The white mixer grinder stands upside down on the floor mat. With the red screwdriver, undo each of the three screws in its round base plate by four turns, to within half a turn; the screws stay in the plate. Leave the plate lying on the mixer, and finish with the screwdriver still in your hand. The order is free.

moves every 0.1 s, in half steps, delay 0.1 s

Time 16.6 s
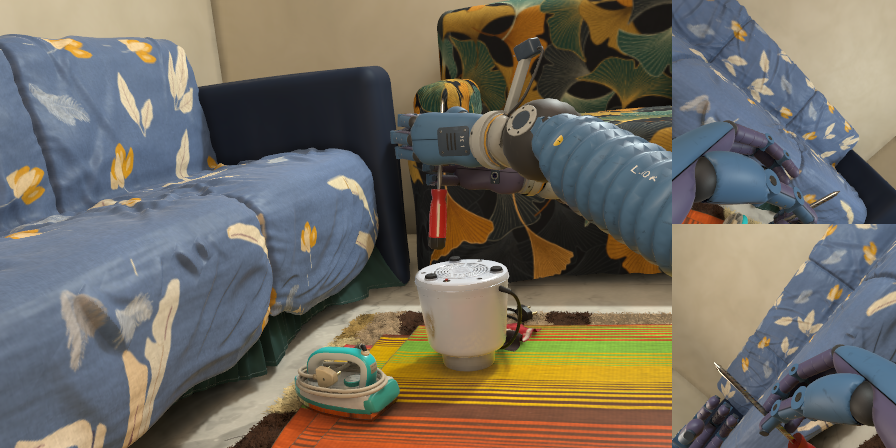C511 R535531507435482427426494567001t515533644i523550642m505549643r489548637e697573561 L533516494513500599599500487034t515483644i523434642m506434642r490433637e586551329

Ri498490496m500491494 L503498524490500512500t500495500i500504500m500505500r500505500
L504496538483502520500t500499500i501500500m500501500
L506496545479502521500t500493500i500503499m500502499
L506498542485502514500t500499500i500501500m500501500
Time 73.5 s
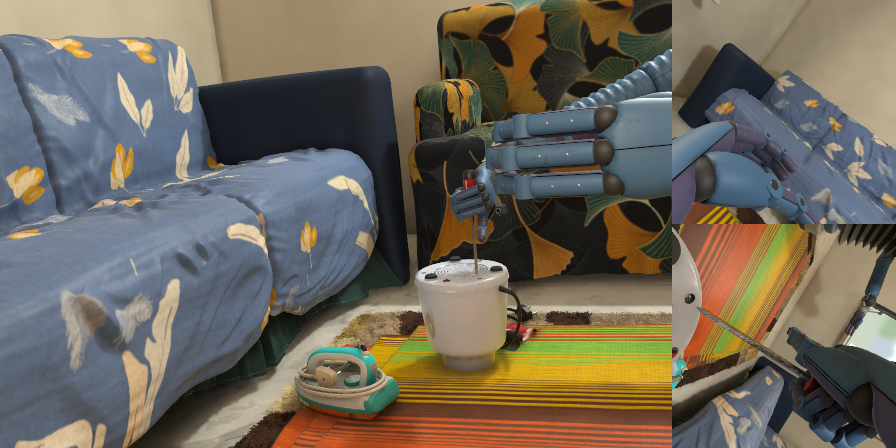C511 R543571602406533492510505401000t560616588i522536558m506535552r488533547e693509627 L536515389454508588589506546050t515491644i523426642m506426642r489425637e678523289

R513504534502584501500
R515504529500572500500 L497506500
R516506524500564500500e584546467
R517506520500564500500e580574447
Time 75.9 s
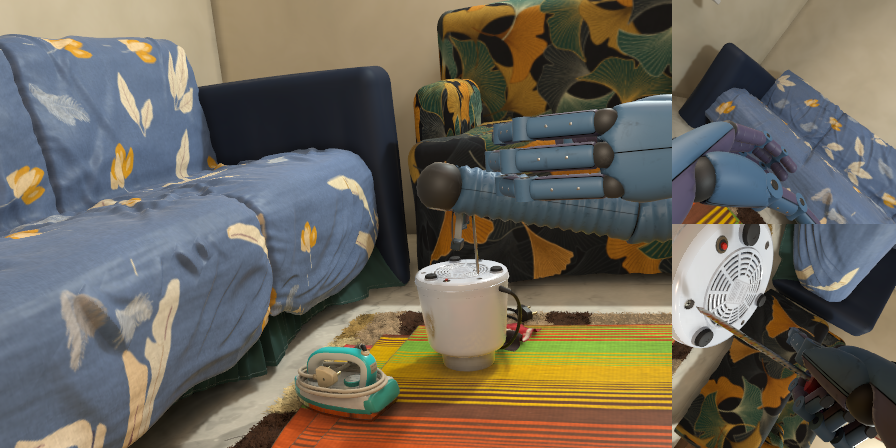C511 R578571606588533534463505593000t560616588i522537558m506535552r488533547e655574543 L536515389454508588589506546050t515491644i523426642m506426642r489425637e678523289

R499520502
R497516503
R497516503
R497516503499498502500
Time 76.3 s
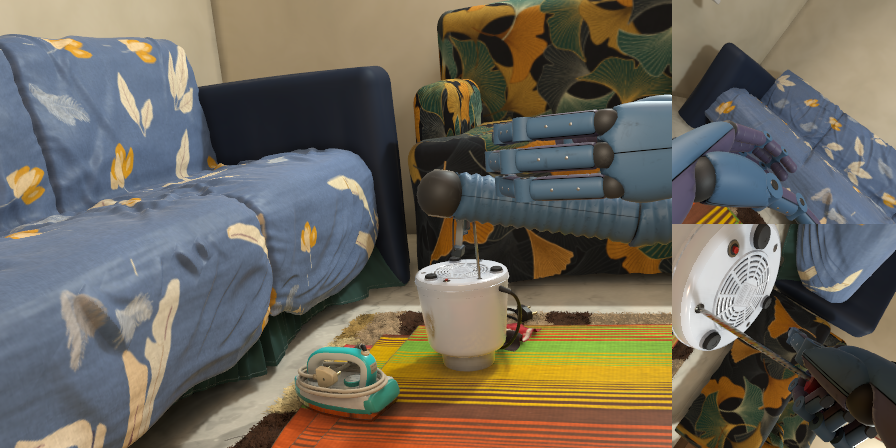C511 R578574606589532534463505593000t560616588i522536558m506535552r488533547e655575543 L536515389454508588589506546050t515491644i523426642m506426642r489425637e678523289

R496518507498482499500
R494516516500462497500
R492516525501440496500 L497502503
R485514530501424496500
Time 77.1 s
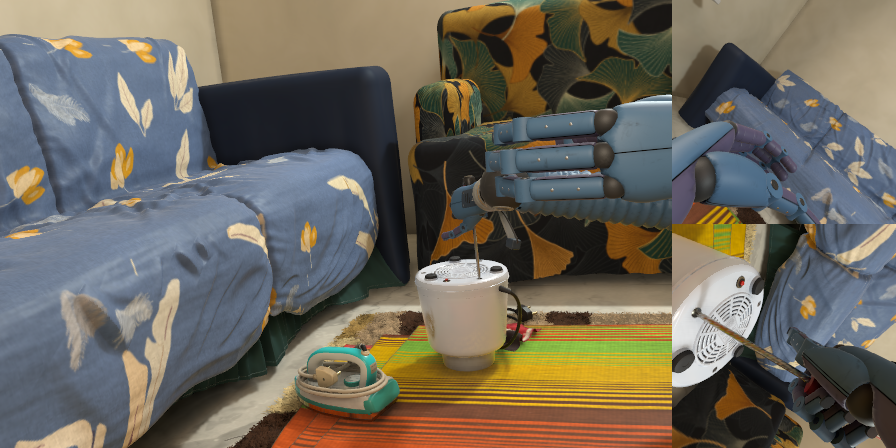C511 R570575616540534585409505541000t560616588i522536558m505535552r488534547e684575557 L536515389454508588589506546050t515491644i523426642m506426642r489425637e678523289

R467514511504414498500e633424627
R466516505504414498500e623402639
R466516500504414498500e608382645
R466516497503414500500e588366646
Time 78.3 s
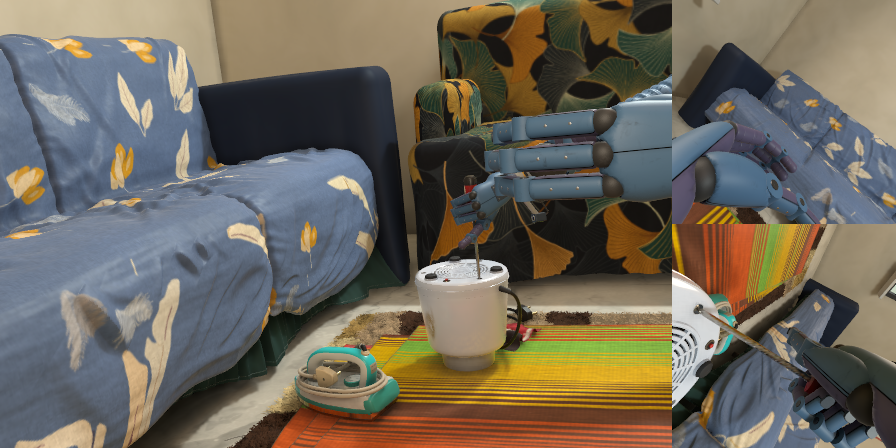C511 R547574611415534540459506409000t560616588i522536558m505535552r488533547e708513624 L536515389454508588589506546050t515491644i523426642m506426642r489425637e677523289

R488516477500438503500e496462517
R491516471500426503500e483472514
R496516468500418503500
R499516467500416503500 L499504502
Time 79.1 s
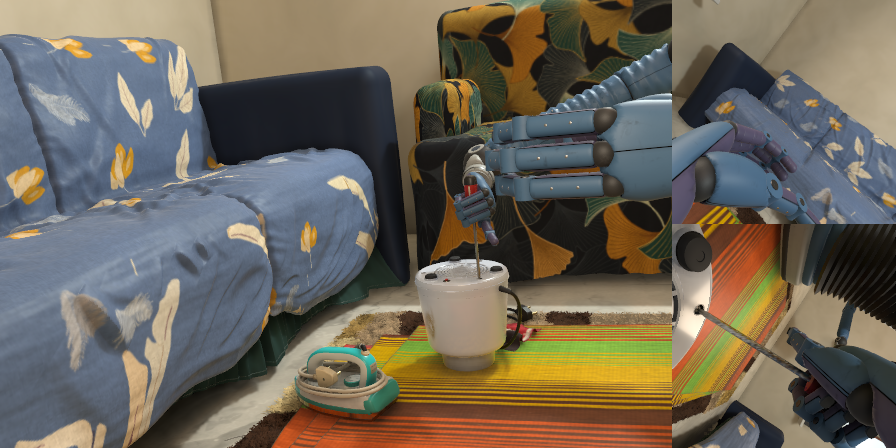C511 R545575595419534453552505415000t560616588i522536558m505535552r488533547e681510626 L536515389454508588589506546050t515491644i523426642m506426642r489425637e678523289

R498484506499508502500
R491488516499536502500
R494502526500560503500
R498506533500576503500
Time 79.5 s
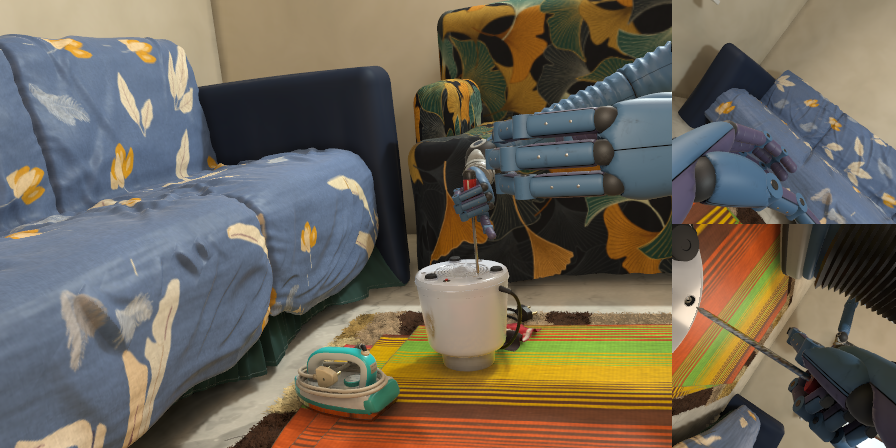C511 R544571596413533463541505409000t560616588i522536558m506535552r488534547e683509627 L536515389454508588589506546050t515491644i523426642m506426642r489425637e678523289

R502504538500586500500
R507504535500582500500
R511504530500576500500
R512506529500572500500
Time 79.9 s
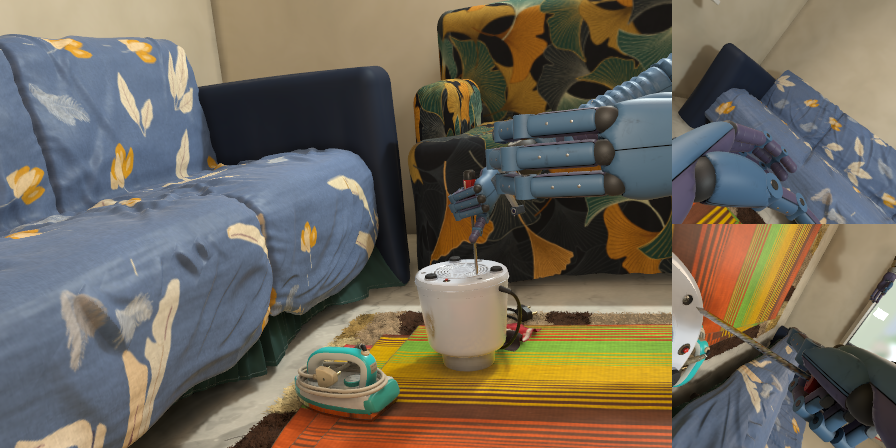C511 R544572606407533516485505401000t560616588i522536558m506535552r488534547e700507628 L536515389454508588589506546050t515491644i523426642m506426642r489425637e678523289

R513506525500568500500 L497506500
R517506520500564500500e583560455
R520506520501562498500e575574446
R520506520501562498500e560580439
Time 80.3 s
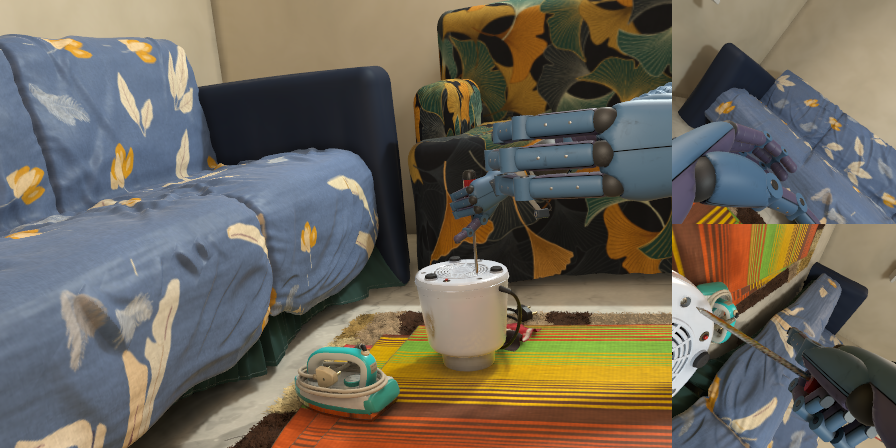C511 R548571613424533556442505419000t560616588i522536558m506535552r488534547e710516622 L536515389454508588589506546050t515491644i523426642m506426642r489425637e678523289

R523508517502572501500e542598423
R531504516502586501500e519618403
R538508511503594500500e491628387
R541506504503596500500e464622379
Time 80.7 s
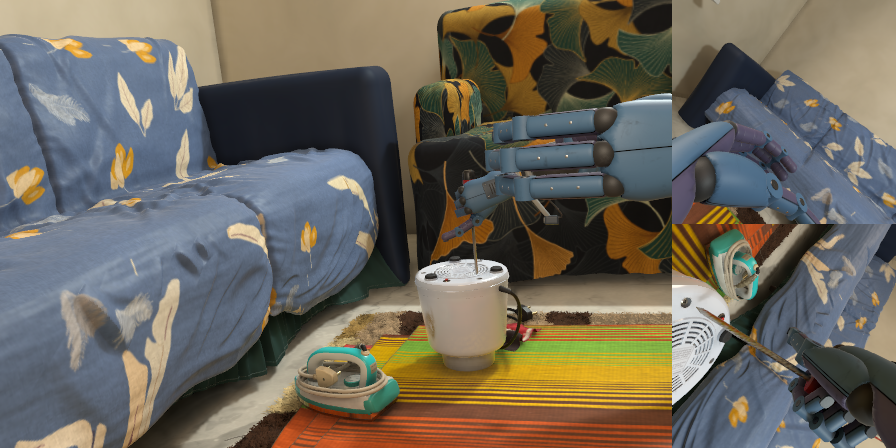C511 R556572618464533587409506460000t560616588i522536558m506535552r488534547e712539606 L536515389454508588589506546050t515491644i523426642m506426642r489425637e678523289

R541504498503596500500e438610379
R539504491501598498500e413596378
R536506483501602498500e390578382
R532504475503606500500e371556389
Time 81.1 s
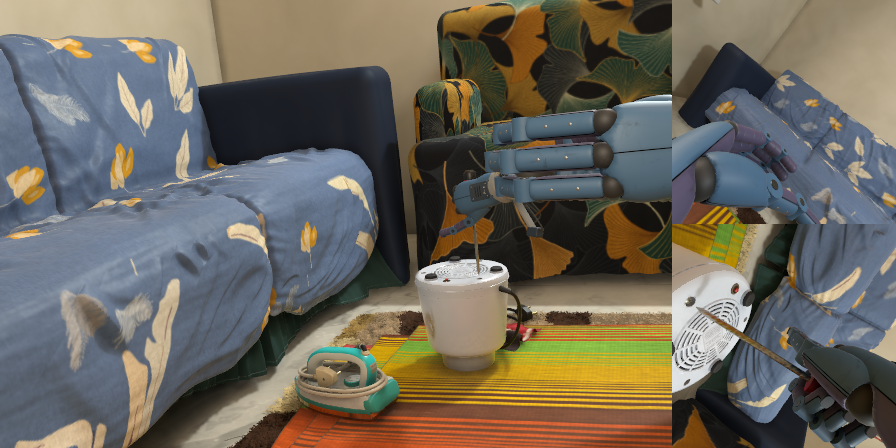C511 R568572618527533591404506526000t560616588i522536558m506535552r488534547e697564580 L536515389454508588589506546050t515491644i523426642m506426642r489425637e678523289

R529506467501612498500e359536400
R520504462501604498500e363524399 L497504503
R510504464501586498500e384518393
R504506474501558498500e426510421
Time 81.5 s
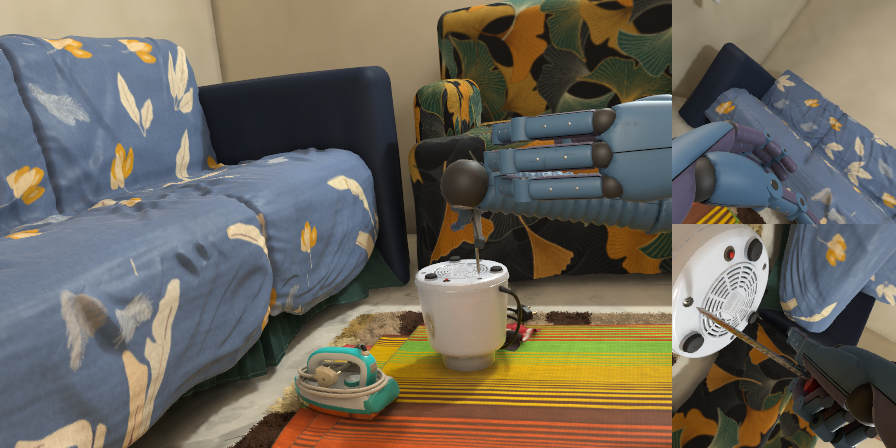C511 R577571609581533549446506584000t560616588i522536558m506535552r488534547e667573557 L536515389454508588589506546050t515491644i523426642m506426642r489425637e678523289

R499506489501528498500e472502468
hold
hold
hold
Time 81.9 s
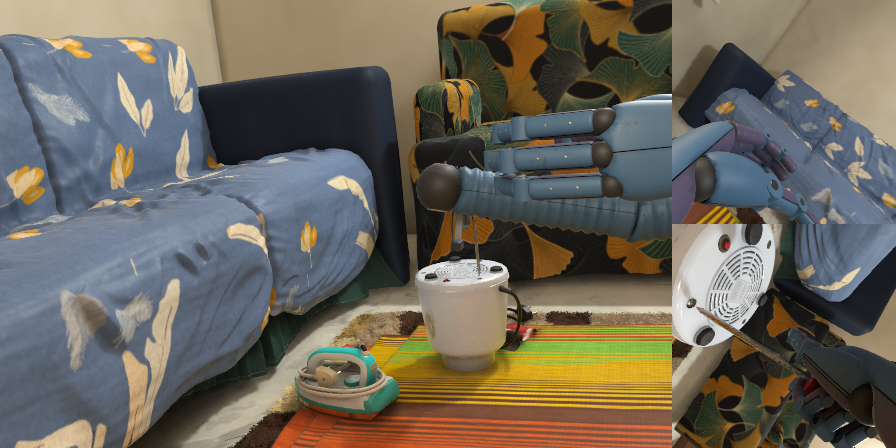C511 R578572605589532533463506593000t560616588i522536558m506535552r488534547e655574545 L536515389454508588589506546050t515491644i523426642m506426642r489425637e678523289

L499504502
hold
R497512503499500502500
R497518503
R499518502
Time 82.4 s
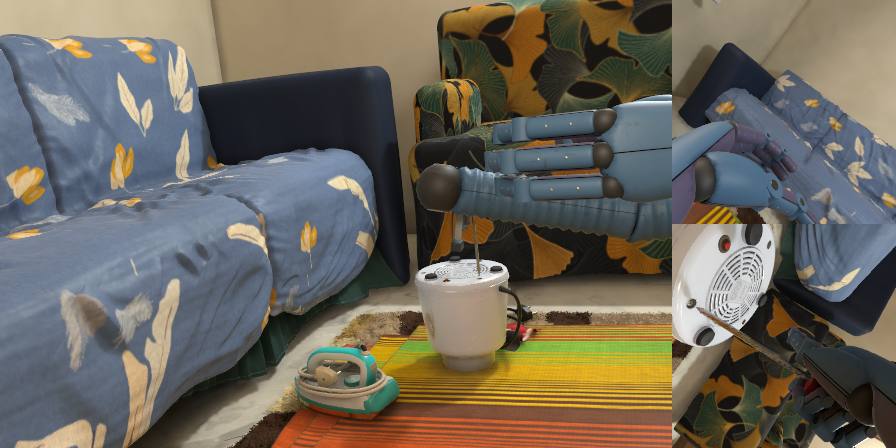C511 R578572606589532533463506593000t560616588i522536558m506535552r488534547e655574545 L536515389454508588589506546050t515491644i523426642m506426642r489425637e678523289

R499516502
R496516502
R497516503500498500500
R496516507498482499500
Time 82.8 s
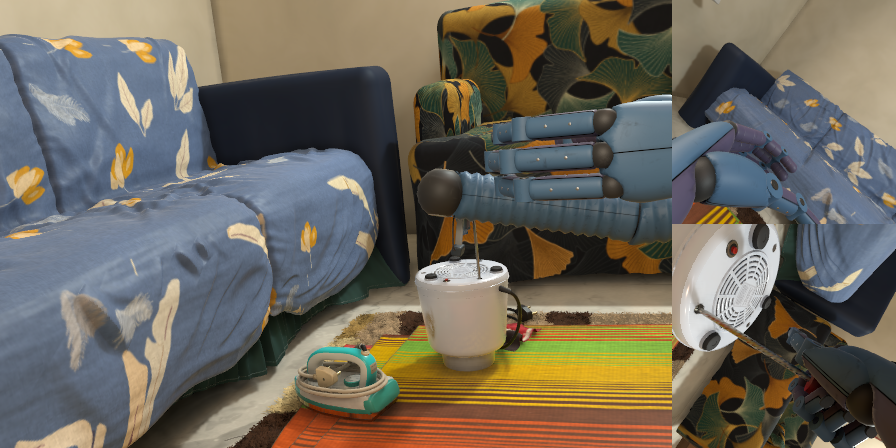C511 R578574606588533533463505593000t560616588i522536558m506535552r488534547e655574545 L536515389454508588589506546050t515491644i523426642m506426642r489425637e678523289

R494516516498462499500
R490514523500442497500e603518525
R487514528501428496500e626514540
R481514528504420495500 L497502503
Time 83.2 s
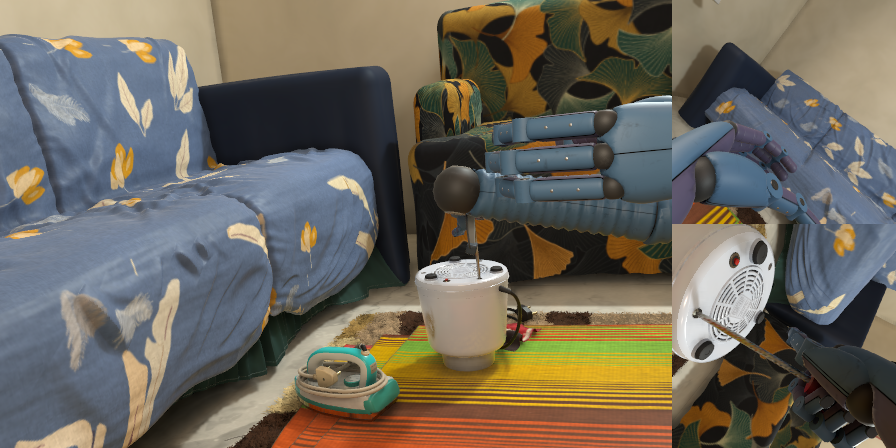C511 R576575610577535553442505581000t560616588i522536558m505535552r488534547e665576546 L536515389454508588589506546050t515491644i523426642m506426642r489425637e678523289

R478514526504416495500
R475514520503416497500
R470514517503418497500e639450614
R468514512504418498500e632428629
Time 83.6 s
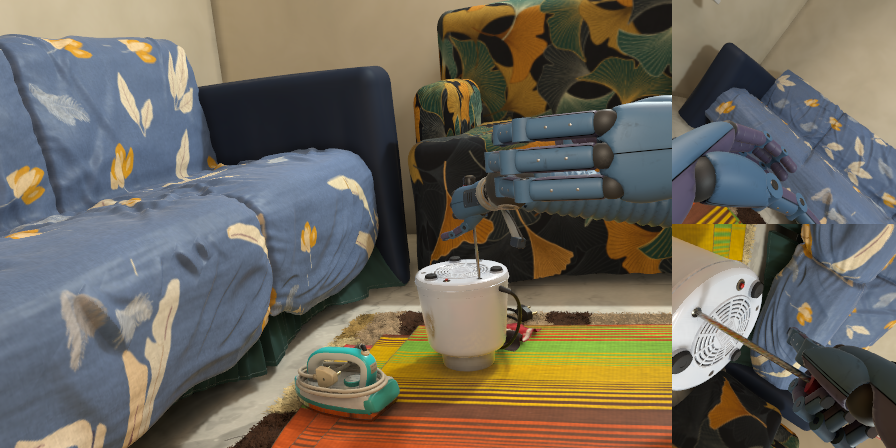C511 R569575617535535587407505535000t560616588i522536558m505535552r488534547e690574560 L536515389454508588589506546050t515491644i523426642m506426642r489425637e678523289

R468514507504416498500 L499502502
R467514501503416500500
R466514497503416500500
R467514493503416500500
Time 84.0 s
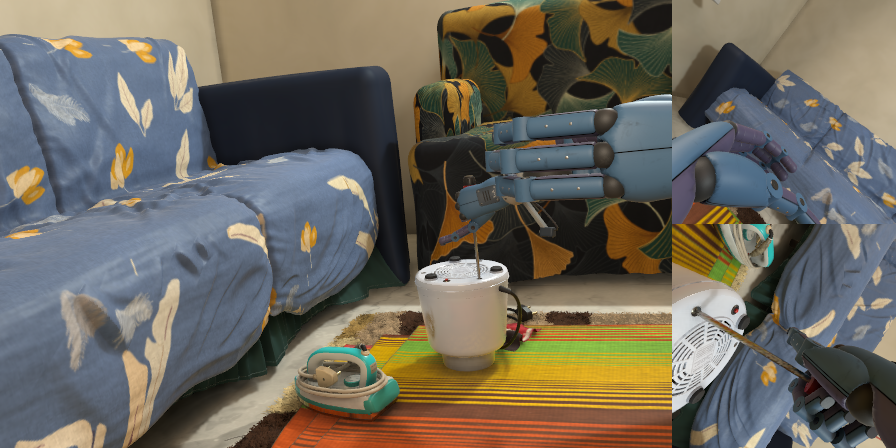C511 R559575618481534592403505478000t560616588i522536558m505535552r488534547e709559585 L536515389454508588589506546050t515491644i523426642m506426642r489425637e678523289

R469514490503416503500
R474516488502424501500
R478516486502434501500
R479516485500438503500
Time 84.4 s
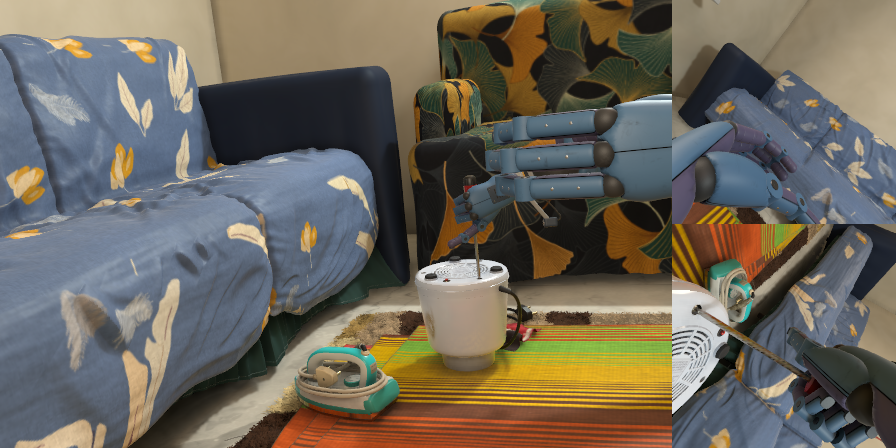C511 R550574615434534568430506429000t560616588i522536558m505535551r488534547e714531612 L536515389454508588589506546050t515491644i523426642m506426642r489425637e678523289

R483514483500440503500 L497504500
R486514483500442503500e494412547
R486514480500440503500e498446527
R488514474500430503500e490464518
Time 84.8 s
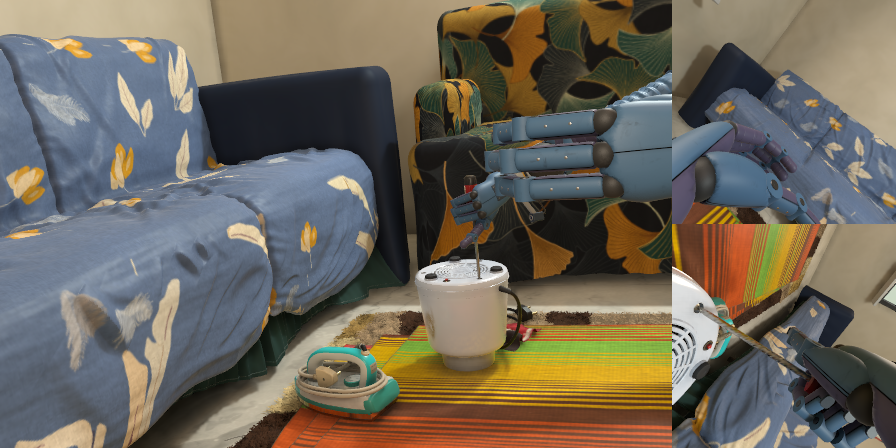C511 R546574610413533535464505407000t560616588i522536558m505535552r488534547e705510626 L536515389454508588589506546050t515491644i523426642m506426642r489425637e678523289

R492516469500422503500e475474513
R496516468500418503500e462480510 L499504502
R499516470500420503500e455486506
R502516476499434502500
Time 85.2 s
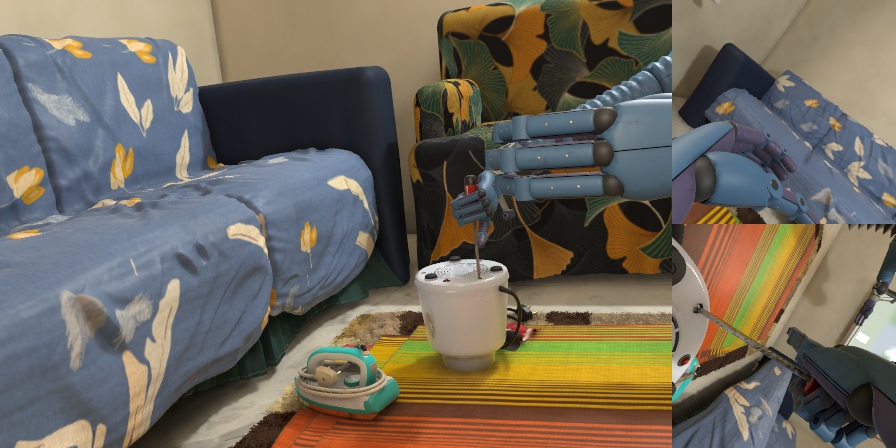C511 R544574601407533486516505401000t560616588i522536558m505535552r488534547e693509627 L536515389454508588589506546050t515491644i523426642m506426642r489425637e678523289

R502510483499452502500
R499496492500474503500
R497484500499498504500
R497484513500528503500
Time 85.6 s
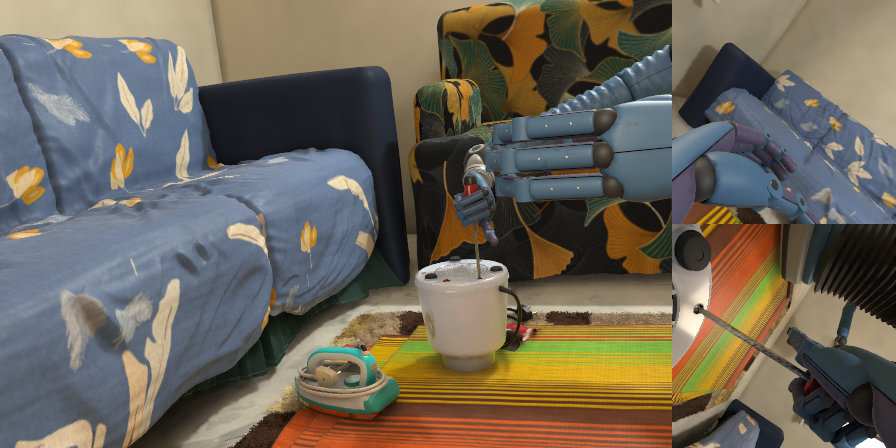C511 R545574595417534455549505413000t560616588i522536558m506535552r488534547e681511626 L536515389454508588589506546050t515491644i523426642m506426642r489425637e678523289

R496496523500552500500
R498506530499572502500
R500504537500584503500 L496506502
R507504538500586500500
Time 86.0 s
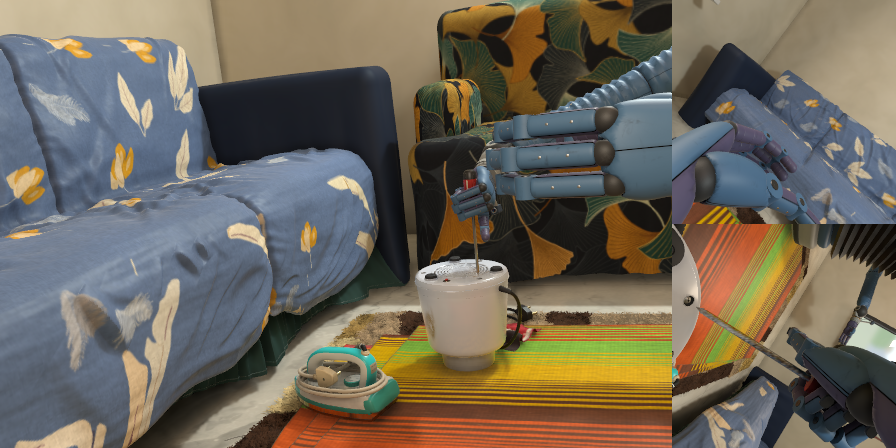C511 R544571600407533484518505402000t560616588i522536558m506535552r488534547e693509628 L536515389454508588589506546050t515491644i523426642m506426642r489425637e678523289

R513504534500582500500
R514506530500578500500
R518506526500574500500 L500506500
R521506521500572500500e580574447
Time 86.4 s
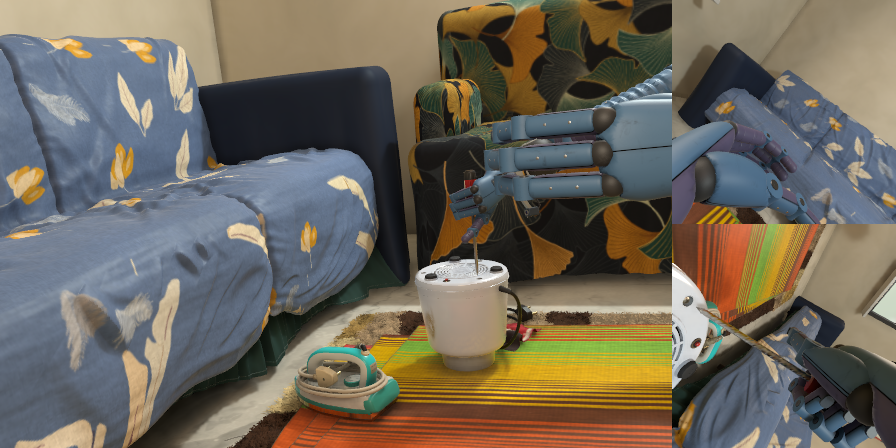C511 R546571610414533538461505408000t560616588i522536558m506535552r488534547e707511625 L536515389454508588589506546050t515491644i523426642m506426642r489425637e677523289

R524506521500572500500e564588434
R526506519500578500500 L497504500
R531504516501588498500
R538508511501594498500
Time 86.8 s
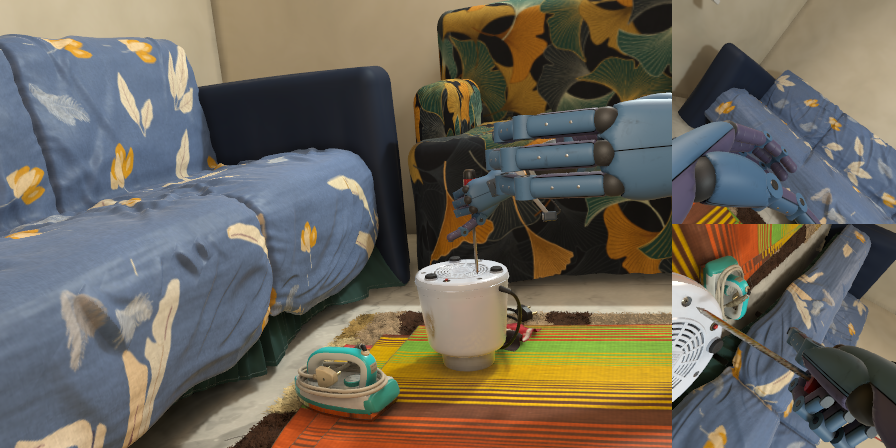C511 R552571616444533576421505439000t560616588i522536558m506535552r488534547e713531612 L536515389454508588589506546050t515491644i523426642m506426642r489425637e678523289

R539506504503596500500e462620388
R541506498503598500500e436610384
R539506488501600498500e411598382
R536504483500604500500e390580382
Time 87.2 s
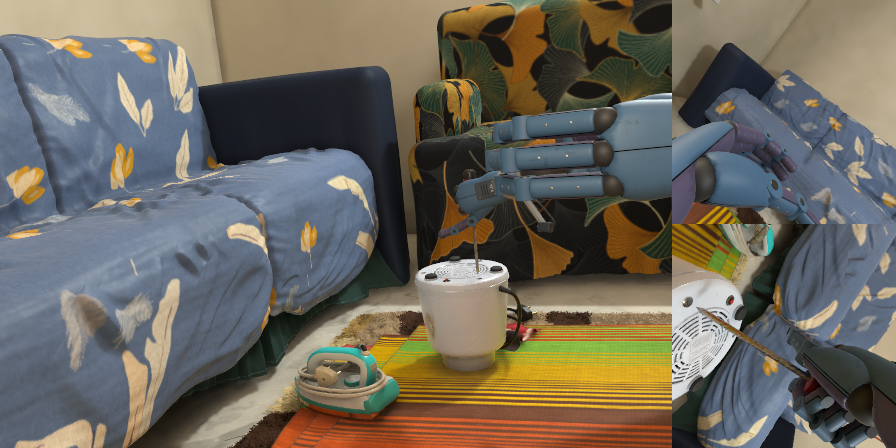C511 R564571619503533594400506501000t560616588i522536558m506535552r488534547e702557588 L536515389454508588589506546050t515491644i523426642m506426642r489425637e678523289

R532506475501608498500e372560388 L497504503
R529504467501612498500e360538402
R520504462501600498500e372524409 L499506502
R507504467501578498500e399518409
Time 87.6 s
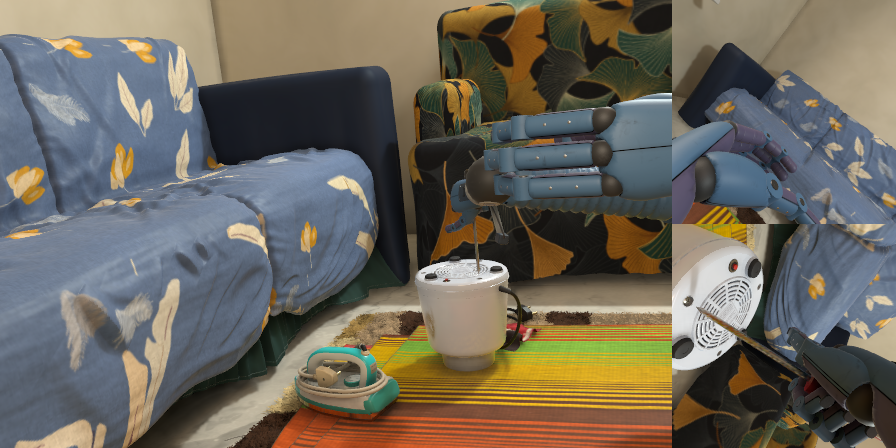C511 R575571613567533567428506569000t560616588i522536558m506535552r488534547e674571564 L536515389454508588589506546050t515491644i523426642m506426642r489425637e677523289

R502506476501556498500e427516406
R499506489501530498500e464510440
hold
R497504503500502500500
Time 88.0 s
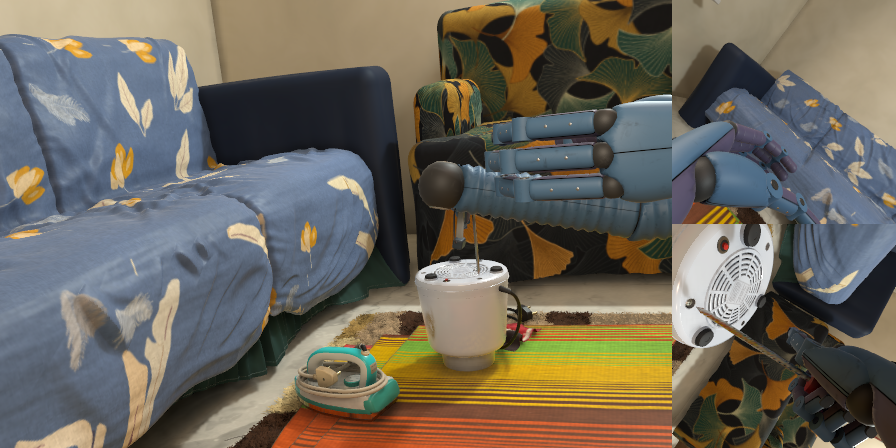C511 R578571606588533534462506592000t560616588i522536558m506535552r488534547e655574546 L536515389454508588589506546050t515491644i523426642m506426642r489425637e678523289

hold
R497506500
R497514500
R497520500
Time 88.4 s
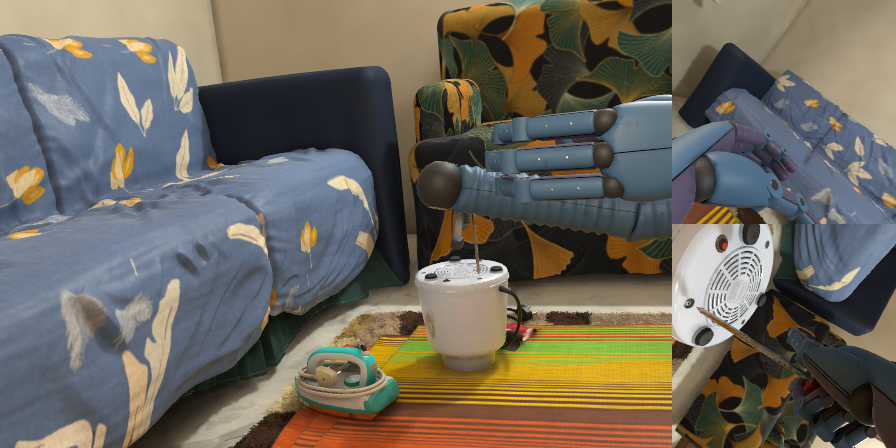C511 R578571606588533533463506593000t560616588i522536558m506535552r488534547e655574545 L536515389454508588589506546050t515491644i523426642m506426642r489425637e678523289

R496520502
R496516502
R497516500
R497516503500496500500
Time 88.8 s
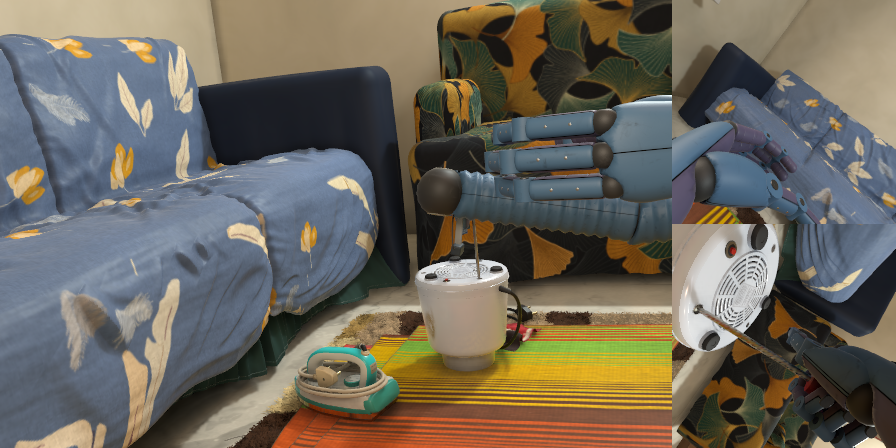C511 R578574606588533533463506593000t560616588i522536558m506535552r488534547e655574545 L536515389454508588589506546050t515491644i523426642m506426642r489425637e678523289

R495516509498480499500
R494514516500460497500
R490514523501438496500e607518529
R485514530501424496500e630512542
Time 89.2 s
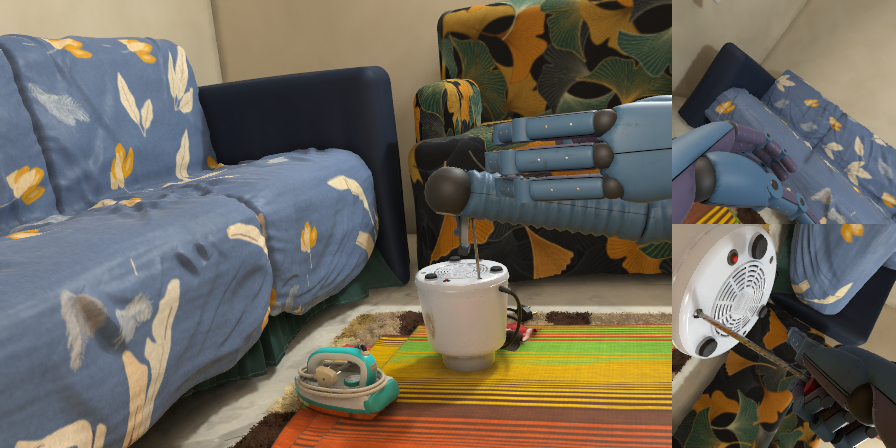C511 R577575608582534545450505587000t560616588i522536558m505535552r488534547e661575546 L536515389454508588589506546050t515491644i523426642m506426642r489425637e678523289

R481514528503418497500e643500567
R478514526503416497500e647482589
R472514521504414495500e646464604
R470514517505414497500e641444618
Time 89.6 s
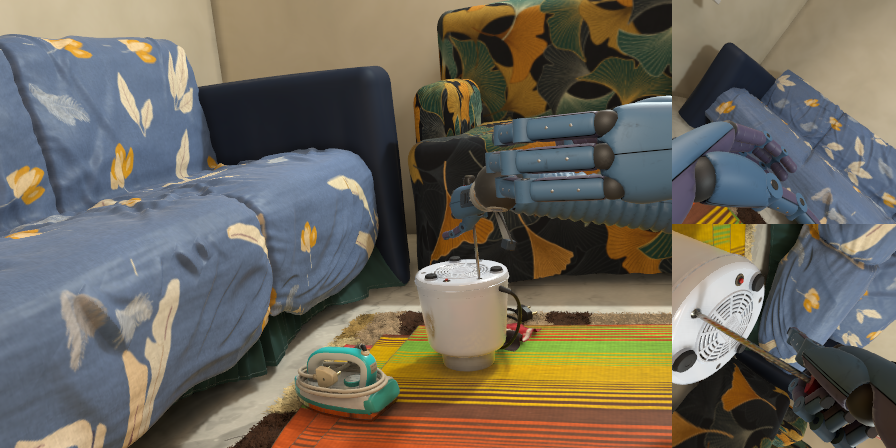C511 R571575615545535582412505547000t560616588i522536558m505535552r488534547e684576556 L536515389454508588589506546050t515491644i523426642m506426642r489425637e678523289

R468514510504414498500e633424630
R466514505503414500500e622402641
R466514500503414500500e605380645
R466514497503414500500e587362648
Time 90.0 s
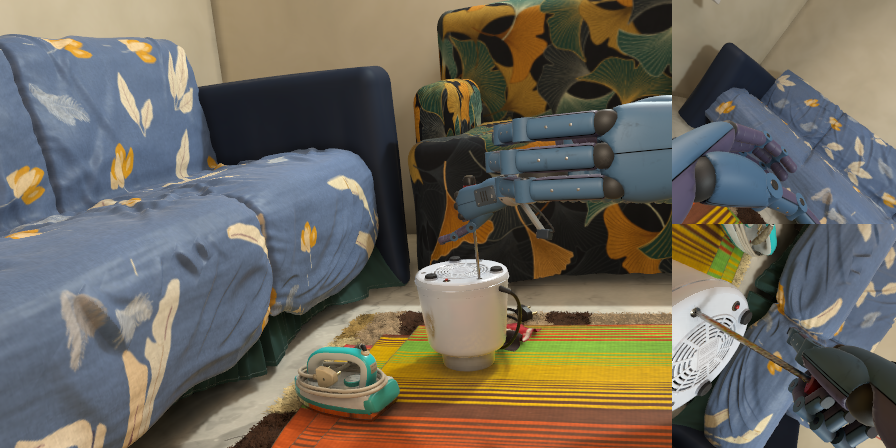C511 R561574618490534594401505488000t560616588i522536558m505535552r488534547e707562580 L536515389454508588589506546050t515491644i523426642m506426642r489425637e678523289

R467514490503414500500e565350642
R469514487502416501500e543346631 L497504500
R475514486502428501500e524358607
R480516486500438503500
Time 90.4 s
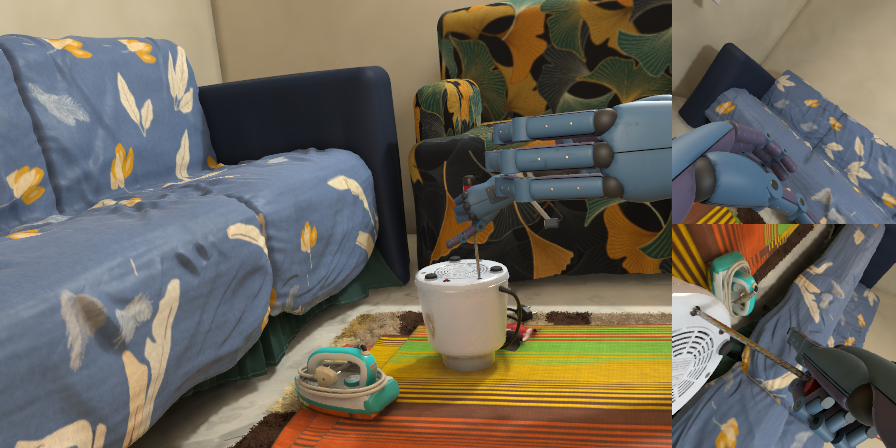C511 R551574615439534572425506434000t560616588i522536558m505535551r488534547e714535609 L536515389454508588589506546050t515491644i523426642m506426642r489425637e678523289

R482514484500442503500
R485514484500442503500
R484514481500442503500e496424539
R487514478500440503500e499456520
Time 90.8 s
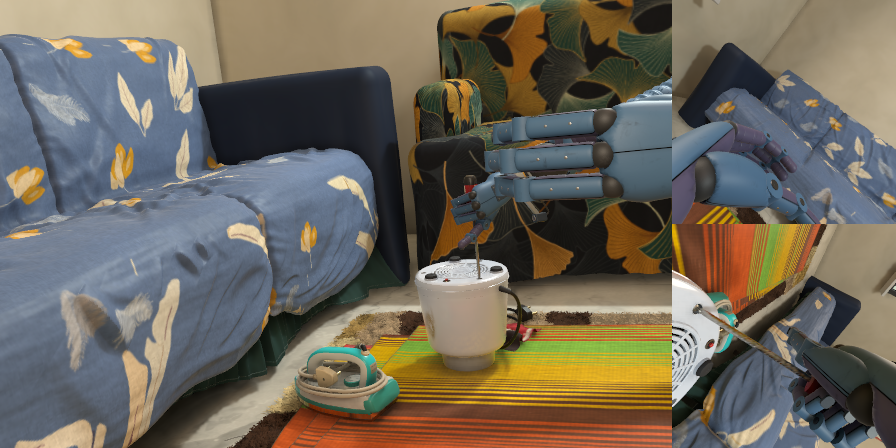C511 R547574610415534541458506409000t560616588i522536558m505535552r488534547e707512625 L536515389454508588589506546050t515491644i523426642m506426642r489425637e678523289

R489514472500430503500e490470515
R492514469500422503500e473476513
R498516469499416502500
R500514469499418502500
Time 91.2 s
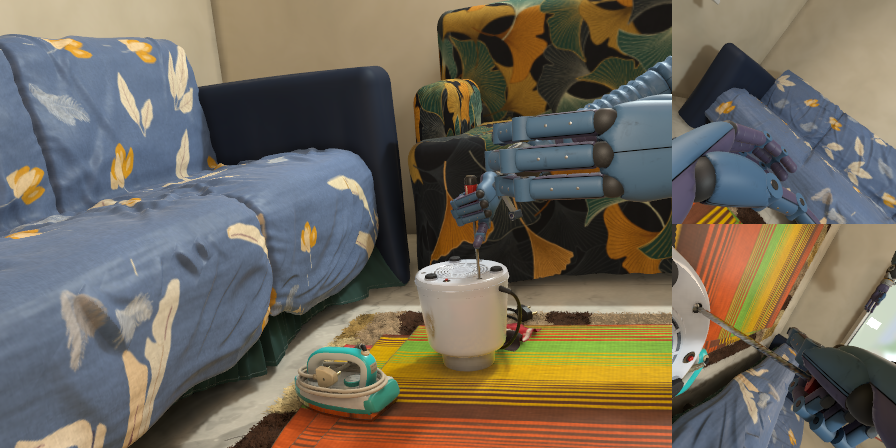C511 R544574603406533497505505400000t560616588i522536558m505535552r488534547e697509628 L536515389454508588589506546050t515491644i523426642m506426642r489425637e678523289

R504514474500430503500
R503512481500446503500
R502498491499470502500 L499504502
R500486497497488503500
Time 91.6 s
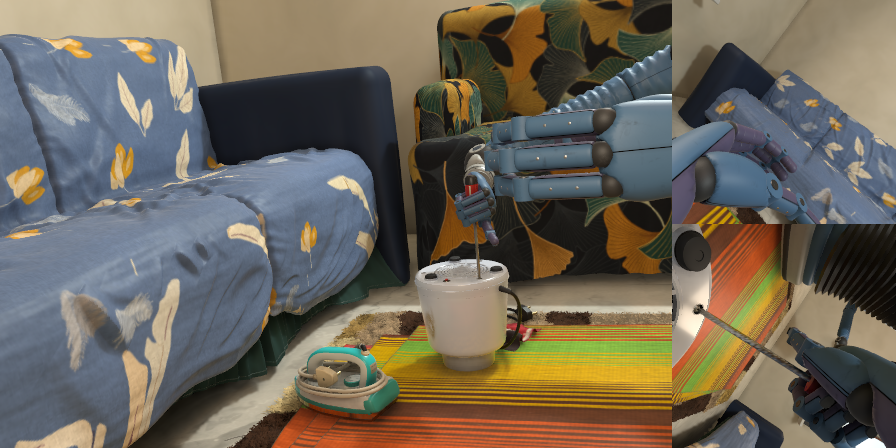C511 R546574595419534453552505415000t560616588i522536558m505535552r488534547e680512626 L536515389454508588589506546050t515491644i523426642m506426642r489425637e678523289

R497484500
hold
hold
hold
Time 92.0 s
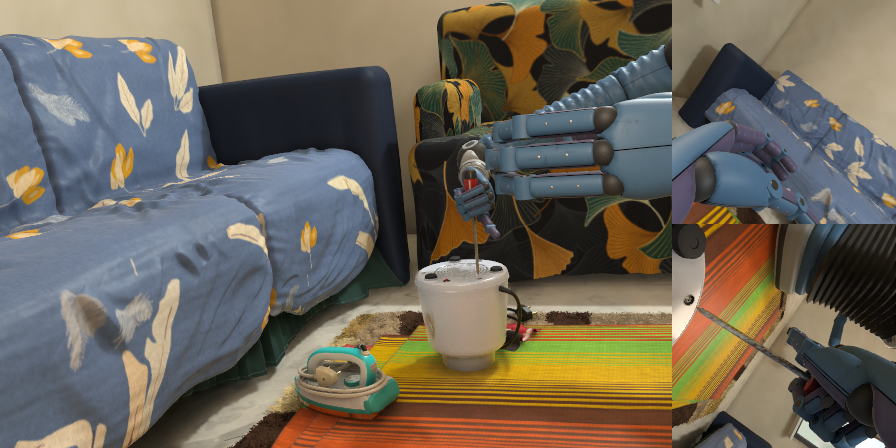C511 R546571593421532448556505418000t560616588i522536558m506535552r488534547e679511626 L536515389454508588589506546050t515491644i523426642m506426642r489425637e678523289

R495486512500522500500
R495472522501546498500
R497476540501568498500
R500496552500584500500
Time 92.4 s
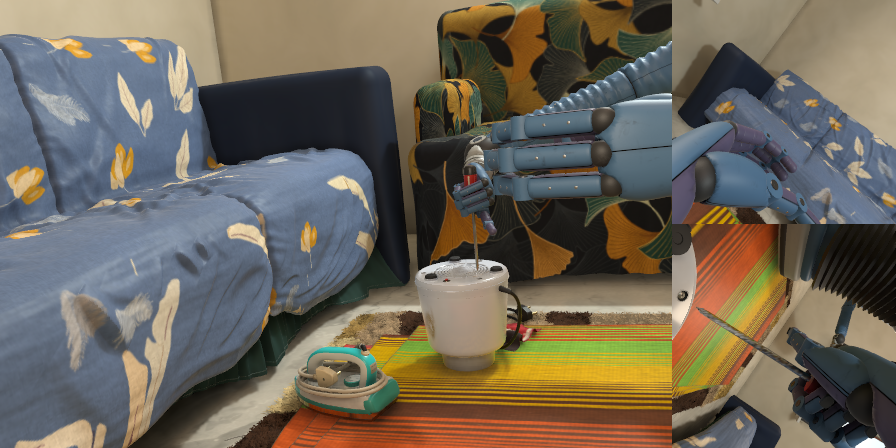C511 R545568596414533461543505410000t560616588i522536558m506535552r488534547e686509627 L536515390454508588589506546050t515491644i523426642m506426642r489425637e678523289

R508504565499592502500
R514502570500592503500e620450511
R518502562502580501500e601466502
R520506551501564498500e589496489 L497506500
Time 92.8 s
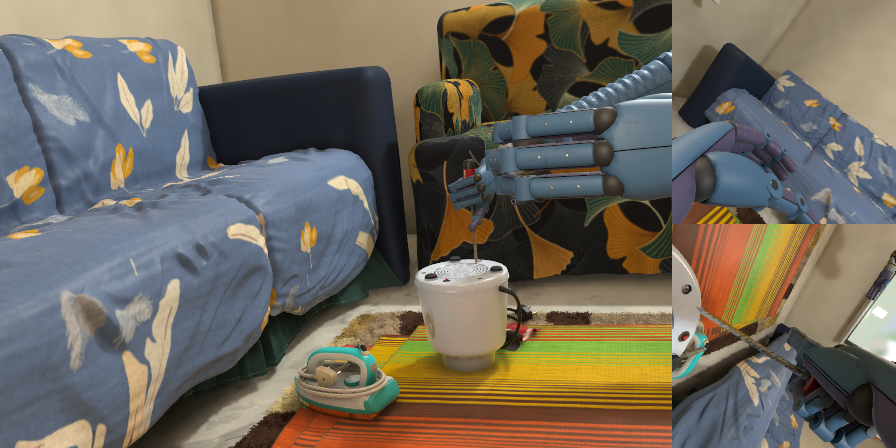C511 R545567611407532518483505402000t560616588i522536558m506535552r488534547e704504629 L536515389454508588589506546050t515491644i523426642m506426642r489425637e678523289

R517506541500554500500e586528473
R517506538500552500500e583554461
R522504542500558500500e581578446
R528508547500568497500e571596429
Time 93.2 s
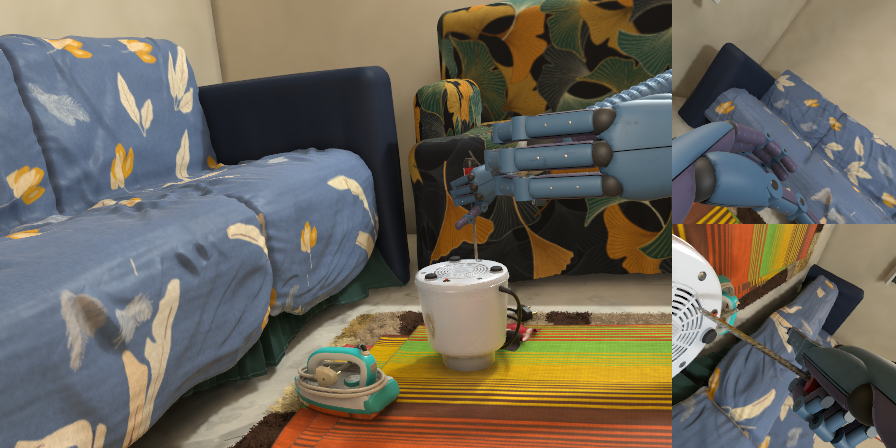C511 R550566622422532554445505417000t560616588i522536558m506535552r488534547e713512624 L536515389454508588589506546050t515491644i523426642m506426642r489425637e678523289

R534504553501576498500e554610415
R540502555502586501500e529620401
R548508554502596501500e499628394
R551504549503600500500e465622391
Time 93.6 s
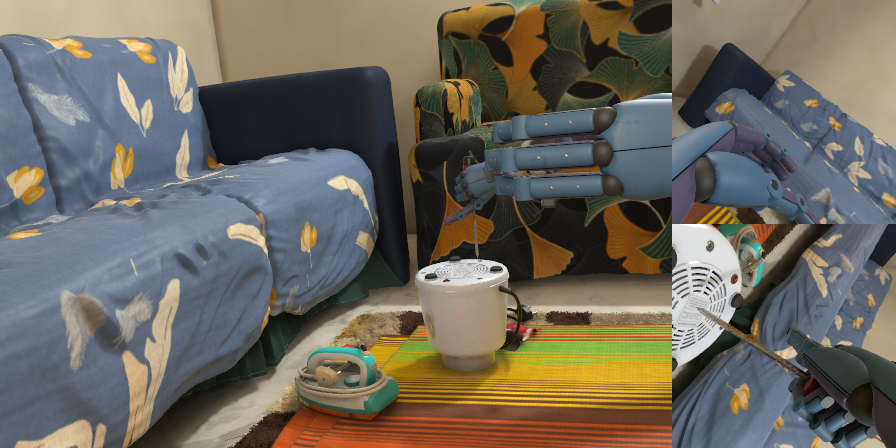C511 R559567634459533585411506455000t560616588i522536558m506535552r488534547e717536607 L536515389454508588589506546050t515491644i523426642m506426642r489425637e678523289

R551506541501602498500e435606394
R548502530503602500500e412588403
R546504521503600500500e394568415
R539508510501600498500e381550427 L499506502
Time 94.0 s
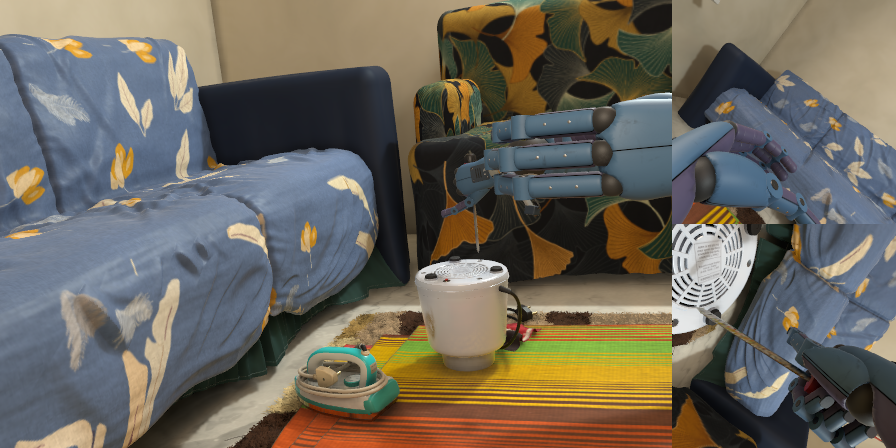C511 R573566643524533591403505523000t560616588i522536558m506535552r488534547e701560585 L536515389454508588589506546050t515491644i523426642m506426642r489425637e677523289

R531504503501600498500e371528442
R524504494501600498500e367508455
R516510487500594500500e375498459
R507526482500578500500e392502445
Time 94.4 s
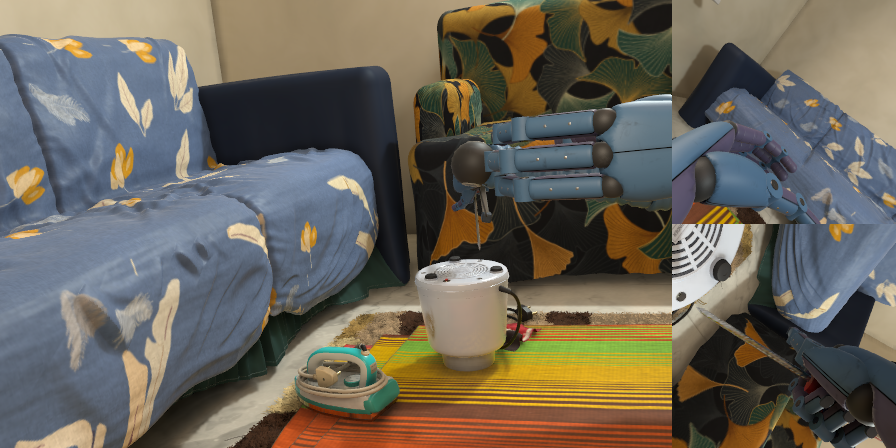C511 R584567642577533554441506581000t560616588i522536558m506535552r488534547e671567571 L536515389454508588589506546050t515491644i523426642m506426642r489425637e678523289

R500538482500556497500e421508438
R498528487500530497500e466506463
hold
L499502502
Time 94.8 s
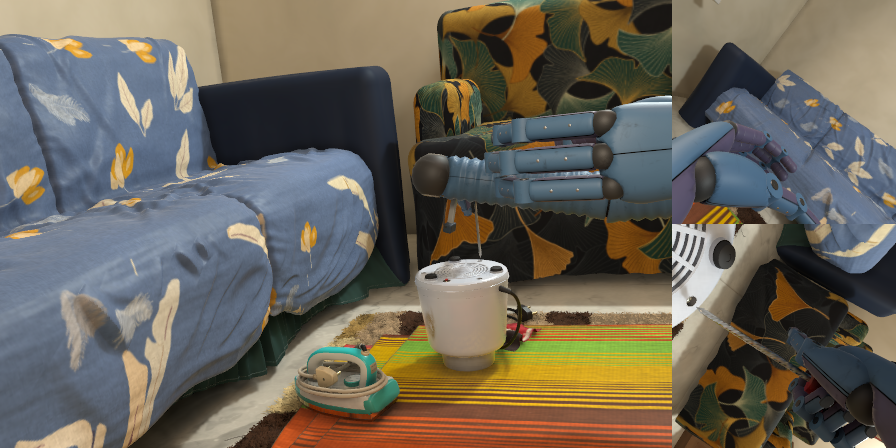C511 R586571636593532518479506598000t560616588i522536558m506535552r488534547e651568559 L536515389454508588589506546050t515491644i523426642m506426642r489425637e678523289

hold
hold
R495508503e518508497
R495512503500502503500e513510488 L499504502
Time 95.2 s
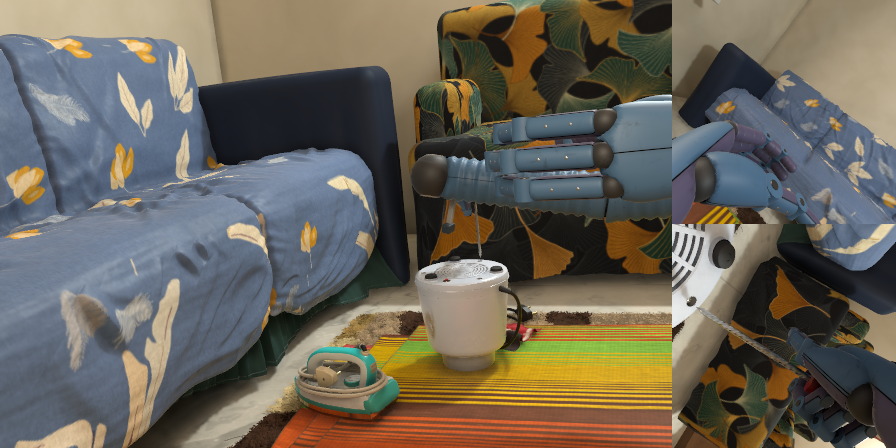C511 R586571636593532518479506598000t560616588i522536558m506535552r488534547e651567559 L536515389454508588589506546050t515491644i523426642m506426642r489425637e678523289

R496518502e513512482
R497516503e514512483
R497516503e518512489
R497514503
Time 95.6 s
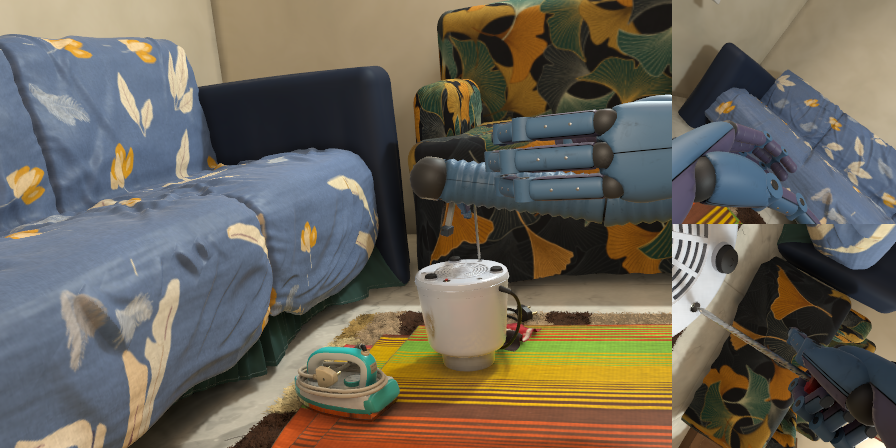C511 R586573636593533517480505598000t560616588i522536558m506535552r488534547e648568555 L536515389454508588589506546050t515491644i523426642m506426642r489425637e678523289

R497512503
R497512503
R497514503
R497518503500498500500
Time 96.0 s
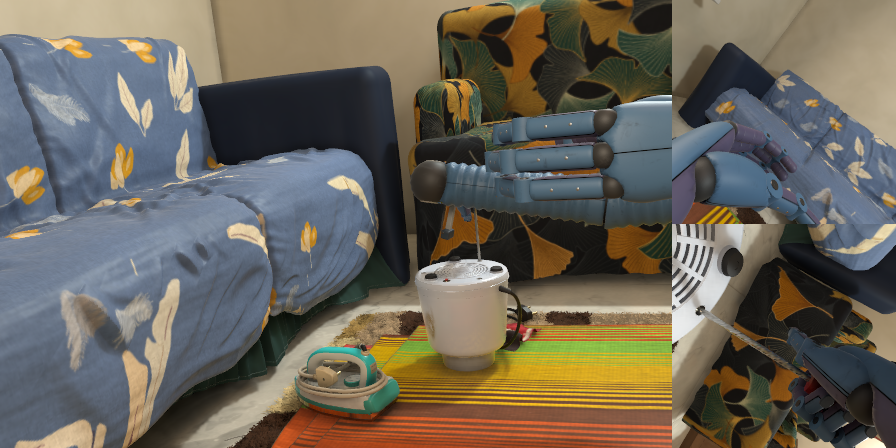C511 R586575636593533517480505598000t560616588i522536558m506535552r488534547e648569554 L536515389454508588589506546050t515491644i523426642m506426642r489425637e678523289

R496518507498488499500
R498518511500476497500
R498518517501462496500 L497502503
R496518520500452494500
